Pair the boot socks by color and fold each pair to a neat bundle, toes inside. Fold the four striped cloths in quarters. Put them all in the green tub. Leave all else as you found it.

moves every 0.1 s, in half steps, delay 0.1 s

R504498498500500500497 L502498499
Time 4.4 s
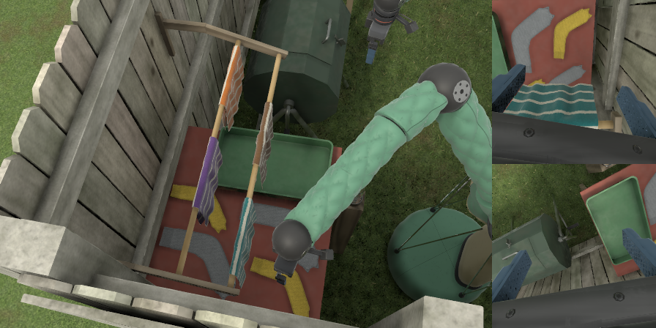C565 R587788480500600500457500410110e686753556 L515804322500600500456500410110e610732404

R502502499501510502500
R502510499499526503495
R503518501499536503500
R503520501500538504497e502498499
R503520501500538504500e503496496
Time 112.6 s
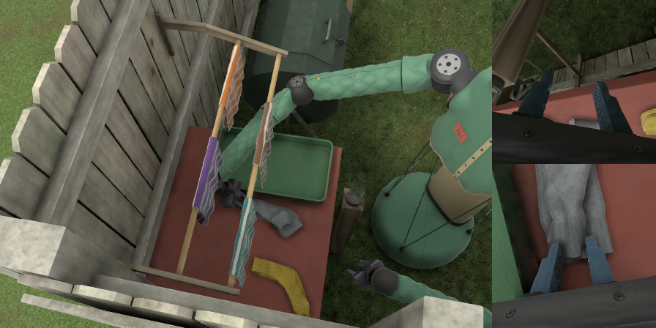C565 R474950414552584483469500405028e536888511 L578942345472588540418500443049e705943293

hold
hold
R502500499498500501493
hold
hold
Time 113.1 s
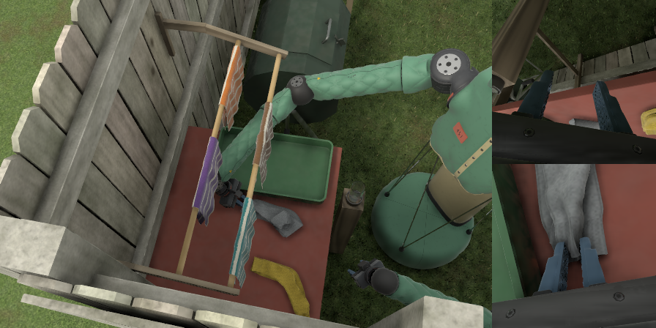C565 R474950414552584483469500405016e536888511 L578942345472588540418500443049e705943293

R504500500500502500494
hold
R503500501500500500500
R503500501500500500496
hold
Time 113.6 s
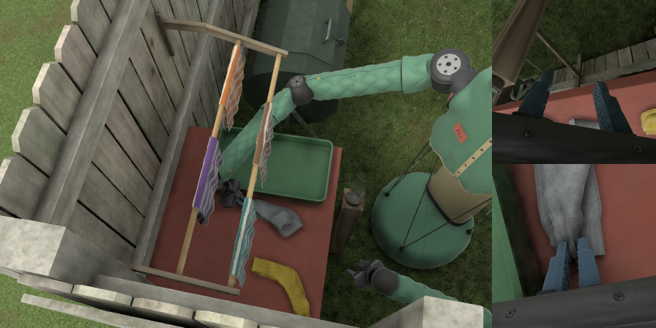C565 R474950414552584483469500405011e536888512 L578942345472588540418500443049e705943293

hold
hold
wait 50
R504488500504500514500
R504476500508502527500
R506468499511502532500
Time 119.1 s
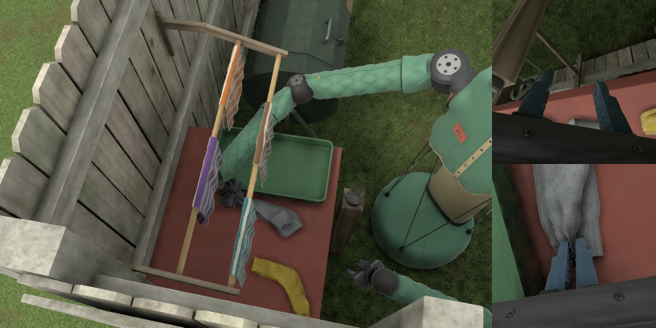C565 R474949414546587485469500405007e536887513 L578942345473588540418500443049e705943293

R509468496513502532500
R513470494512502530500
R513474494510502531500
R514478493511502532500
R515480491510502531500
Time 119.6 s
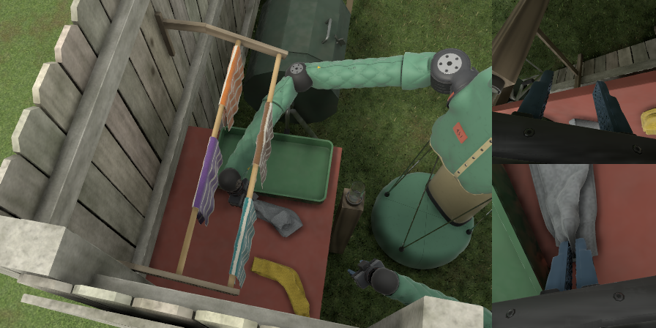C565 R476943413522597492467500406007e536880522 L578942345472587540418500443049e705943293

R511486495507502519500
hold
hold
hold
R514492496506502513500
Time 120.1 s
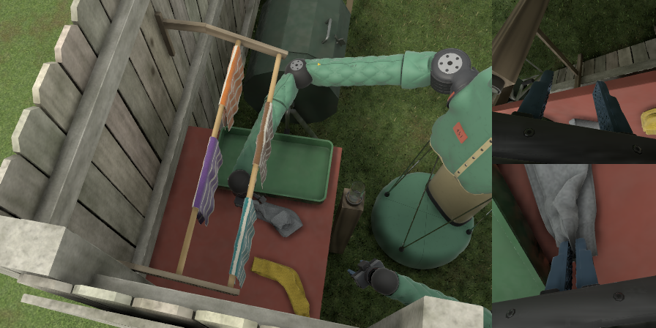C565 R478941412508600497466500406007e536878524 L578942345472588540418500443049e705943293

R526488490512504525500e494482492
R534482484513504532500e493480490
R534482484514504533500
R534482482514506533500
R535484481514506531500
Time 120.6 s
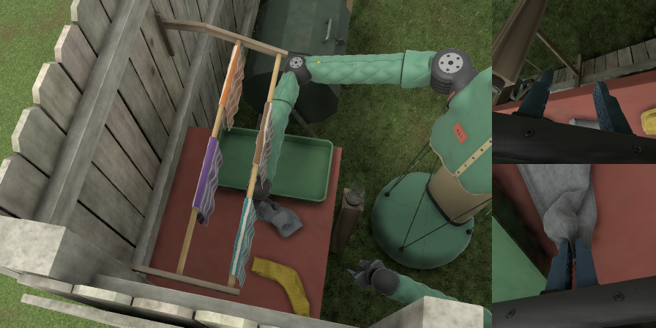C565 R484938409484599506463500407007e535873525 L578942345472588540418500443049e705944293

R536482479514504531500
R538480478514504531500
R542478476514506529500
R545476474512506525500
R548474471513506523500
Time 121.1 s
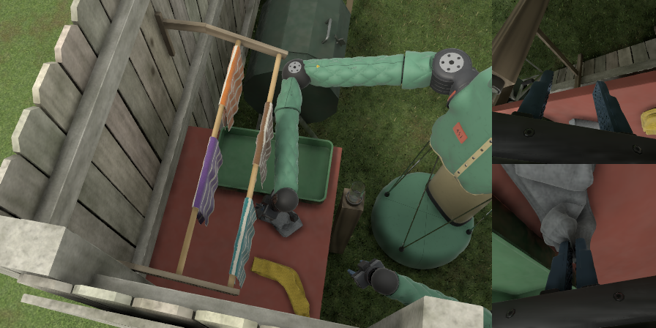C565 R494934403459589519458500409007e533870519 L578942345472587540418500443049e705944293

R550474470513506523500
R549478468513506523500e490488432
R548484471510508522500e488466428
R547490469509506520500e488452424
R545498472509506515500e492458422
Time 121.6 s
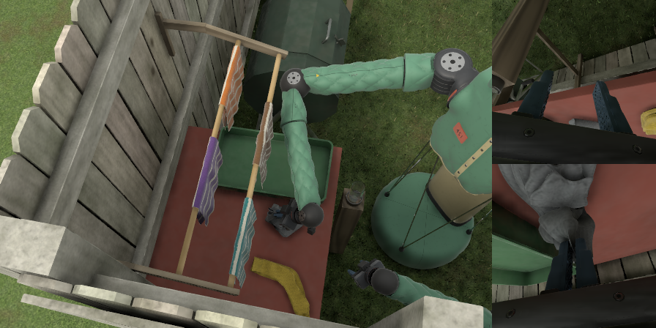C565 R506929395443577530453500412007e531865505 L578942345472587540418500443049e705944293

R543508473509506515500e495462418
R537512476509504514500e498468421
R522508485504502509500e500486449
Re501498478
hold
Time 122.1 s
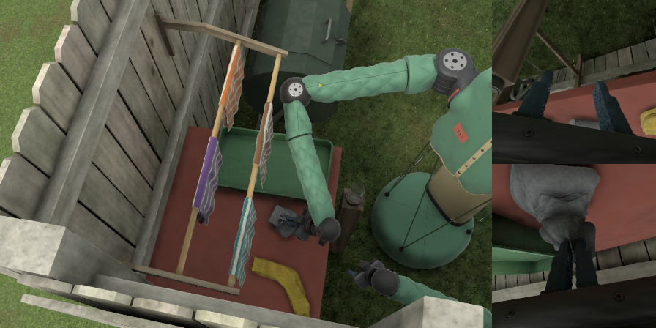C565 R515931389436568537450500413007e530855488 L578942344472587540418500443049e705943293

hold
hold
hold
hold
hold
